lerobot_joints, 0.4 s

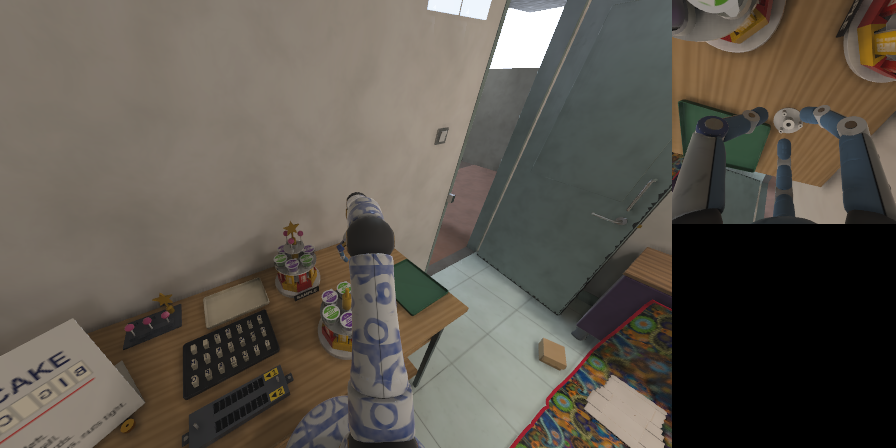R joints 28 44 -3 67 2 69 -22, 557 -286 166, -1 0 -100, 99 -15 -1, 42, tips 0 -29 147, 25 15 147, -25 15 146. Torso joints 524. Base. Camera 18 107 769, 72 -42 -55, -50 -87 0
{"j1.pos": 28.3, "j2.pos": 44.1, "j3.pos": -2.7, "j4.pos": 67.3, "j5.pos": 1.9, "j6.pos": 69.0, "j7.pos": -22.1, "grip.pos": 30, "thumb_x.pos": 0.0, "thumb_y.pos": -29.1, "thumb_z.pos": 146.5, "index_x.pos": 25.4, "index_y.pos": 14.6, "index_z.pos": 146.5, "middle_x.pos": -25.0, "middle_y.pos": 14.9, "middle_z.pos": 146.5, "t1.pos": 524.4, "forward.pos": 0.0, "left.pos": 0.0, "turn_left.pos": 0.0}

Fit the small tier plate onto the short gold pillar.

{"j1.pos": 28.2, "j2.pos": 43.9, "j3.pos": -2.8, "j4.pos": 67.5, "j5.pos": 1.8, "j6.pos": 68.9, "j7.pos": -22.0, "grip.pos": 30, "thumb_x.pos": 0.0, "thumb_y.pos": -29.1, "thumb_z.pos": 146.5, "index_x.pos": 24.7, "index_y.pos": 14.6, "index_z.pos": 146.9, "middle_x.pos": -25.1, "middle_y.pos": 15.0, "middle_z.pos": 146.5, "t1.pos": 524.4, "forward.pos": -7.4, "left.pos": -49.8, "turn_left.pos": 0.0}
